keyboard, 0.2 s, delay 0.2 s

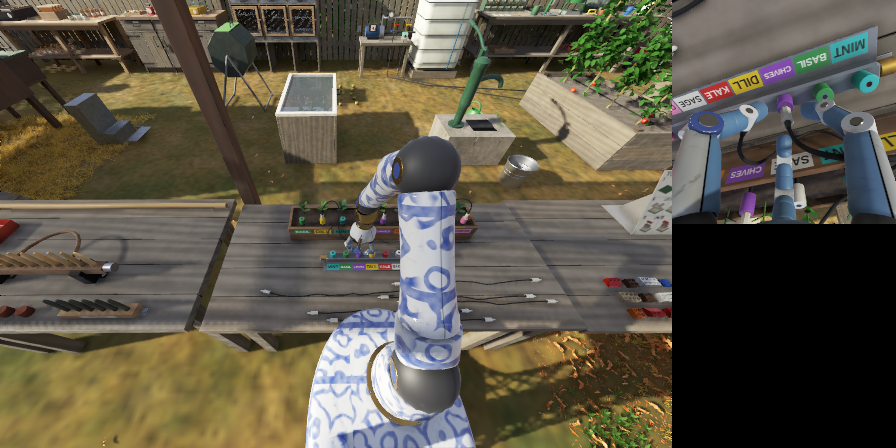R 94 726 468, -1 100 1, -67 -1 74, 39, tips 0 -28 147, 24 14 147, -23 14 147. Base. Head 0 51. Camera 826, 0 78 63, 100 0 0

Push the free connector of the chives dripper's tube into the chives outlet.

> a1 w3 x11 thumb 0 4 0 index -4 -2 0 middle 4 -2 0
